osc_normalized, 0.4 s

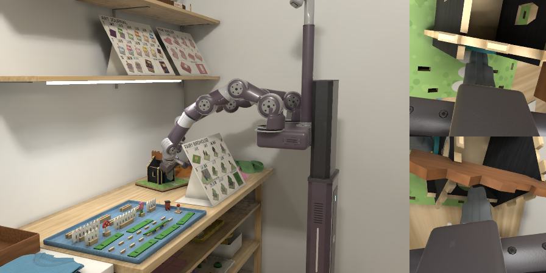R 645 93 112, 35 8 -93, 92 18 36, 0. L 592 156 50, 28 -51 -81, -26 -86 44, 0. Base. Camera -447 1951 550, 42 -90 -14, -91 -42 -1

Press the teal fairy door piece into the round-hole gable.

[-0.004, -0.002, -0.015, 0.000, 0.000, 0.000, 1.00, 0.056, -0.006, 0.011, 0.000, 0.000, 0.000, 1.00, 0.000, 0.000, 0.000]
